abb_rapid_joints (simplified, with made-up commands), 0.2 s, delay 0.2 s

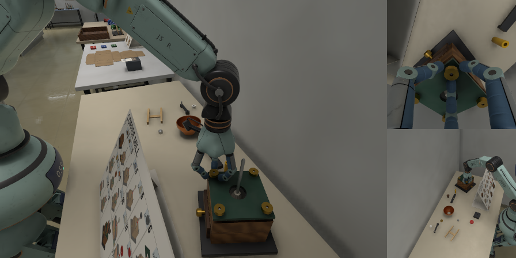R joints 29 41 81 5 51 -31, 499 -283 903, 0 0 -100, 100 -1 0, 30, tips 0 -23 146, 20 12 147, -20 11 146. Torso joints 277. Base. Camera 314 -606 1303, 30 76 -57, 93 -37 -1
MoveAbsJ [28.8,41.5,80.7,4.8,51.3,-31.1], v10, fine, tool0;
g_MoveTo 30.3;
Set_thumb [0.0,-23.1,146.5];
Set_index [20.2,11.9,146.9];
Set_middle [-20.0,11.2,146.2];
Set_torso [276.8];
Set_base [0.0,0.0,0.0];

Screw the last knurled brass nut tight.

MoveAbsJ [28.8,41.5,80.7,4.7,51.2,-82.8], v10, fine, tool0;
g_MoveTo 30.4;
Set_index [19.7,11.6,146.9];
Set_middle [-19.3,11.4,146.5];
Set_base [0.0,-0.1,0.0];
